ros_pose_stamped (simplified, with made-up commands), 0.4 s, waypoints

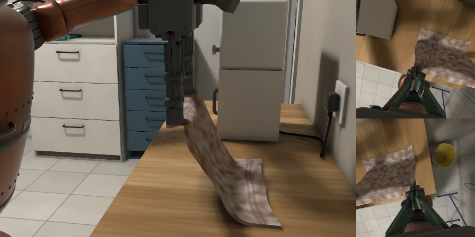R 592 -98 903, 1 0 -100, 5 -100 0, 3. L 579 139 904, 0 0 -100, 4 -100 0, 3. Camera 687 -682 1064, -15 95 -28, 99 15 0
right_pose: {position: {x: 0.5915, y: -0.0983, z: 0.9032}, orientation: {x: -1.000, y: -0.023, z: -0.003, w: 0.002}}
right_gripper: {position: 0.0032}
left_pose: {position: {x: 0.5790, y: 0.1388, z: 0.9043}, orientation: {x: 1.000, y: 0.021, z: 0.001, w: 0.001}}
left_gripper: {position: 0.0028}

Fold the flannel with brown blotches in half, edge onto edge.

right_pose: {position: {x: 0.5615, y: -0.0990, z: 1.0043}, orientation: {x: -1.000, y: -0.022, z: -0.001, w: 0.001}}
right_gripper: {position: 0.0000}
left_pose: {position: {x: 0.5486, y: 0.1374, z: 1.0043}, orientation: {x: 1.000, y: 0.022, z: -0.001, w: -0.001}}
left_gripper: {position: 0.0003}
